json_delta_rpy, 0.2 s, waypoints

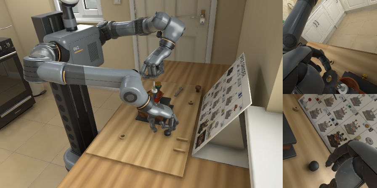R 716 -230 77, 0 0 -100, 76 64 0, 39, tips 17 19 123, 26 75 124, 6 74 124, -13 40 66. L 601 -81 203, -2 0 -100, 34 94 0, 20, tips 17 -21 108, 26 -71 109, 6 -45 63, -13 -42 57. Base. Camera 1004 -778 610, -48 71 -52, 85 53 -7

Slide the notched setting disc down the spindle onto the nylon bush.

{"right": {"position": {"x": -0.2, "y": 1.0, "z": 0.4}, "thumb": {"thumb_x": 0.1, "thumb_y": -0.1, "thumb_z": 0.0}, "index": {"index_x": -0.2, "index_y": 0.0, "index_z": 0.0}, "middle": {"middle_x": 0.0, "middle_y": 0.4, "middle_z": -0.1}, "ring": {"ring_x": -0.1, "ring_y": -0.1, "ring_z": -0.4}}, "left": {"position": {"x": 4.6, "y": -2.7, "z": -12.1}, "rotation": {"roll": -0.1, "pitch": -0.6, "yaw": 0.1}, "grip": 0.05, "thumb": {"thumb_x": 1.6, "thumb_y": -7.2, "thumb_z": -2.3}, "index": {"index_x": -1.0, "index_y": 8.2, "index_z": -2.6}, "middle": {"middle_x": 0.0, "middle_y": 0.0, "middle_z": -0.1}, "ring": {"ring_x": 0.2, "ring_y": 0.4, "ring_z": 0.3}}}
